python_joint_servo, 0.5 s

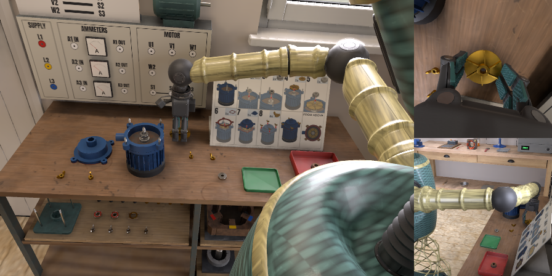R joints 100 27 71 89 99 76 -8, 809 -36 35, 0 0 -100, 93 -38 0, 72. Torso joints 556. Base. Camera -17 257 693, 71 -35 -62, -38 -92 7
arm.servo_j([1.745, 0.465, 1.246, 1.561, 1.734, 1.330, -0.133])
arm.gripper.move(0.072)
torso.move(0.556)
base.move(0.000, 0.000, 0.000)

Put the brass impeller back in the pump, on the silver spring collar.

arm.servo_j([1.832, 0.461, 1.306, 1.573, 1.806, 1.426, -0.124])
arm.gripper.move(0.063)
